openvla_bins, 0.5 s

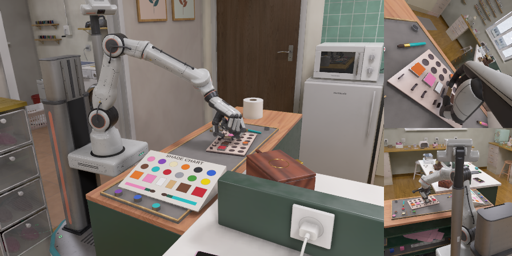R 158 54 1386, -6 99 11, 92 10 -37, 15, tips 24 41 154, 24 91 156, 9 63 92, -14 60 82, -31 59 74. Base. Camera 535, -4 -94 -33

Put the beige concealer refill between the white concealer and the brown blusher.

128 131 129 128 128 128 0 128 128 128 128 128 128 128 128 128 128 128 128 128 128 128 128 128 128
